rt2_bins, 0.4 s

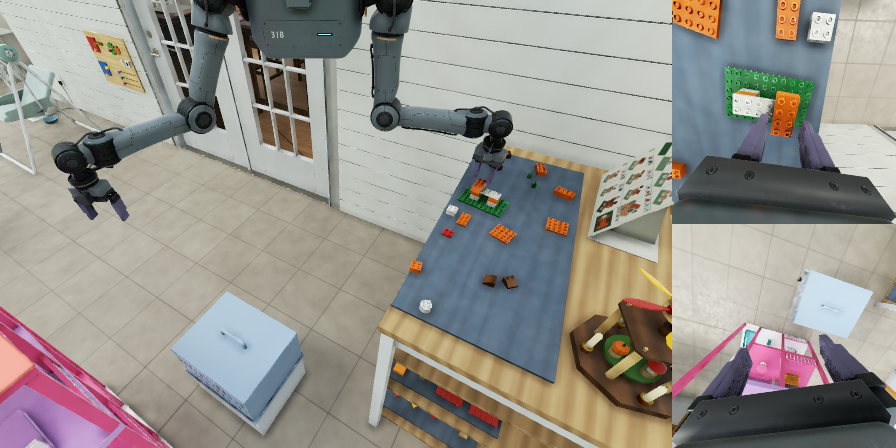R 415 -602 1007, 0 0 -100, 0 100 0, 94. L 105 610 961, 0 0 -100, -59 -81 0, 44. Base. Camera 1125 180 1698, -71 -7 -70, -8 100 -2

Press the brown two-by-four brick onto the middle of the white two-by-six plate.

0 128 128 128 128 128 128 0 73 160 132 128 128 93 36 128 128 128
